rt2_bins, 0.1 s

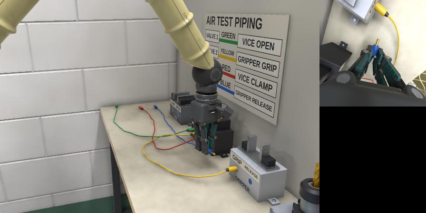R 701 -423 76, 0 0 -100, -100 8 0, 12. Base. Camera 96 -991 479, 57 76 -32, 79 -61 -1

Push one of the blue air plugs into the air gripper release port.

0 120 118 129 129 128 155 255 128 128 128
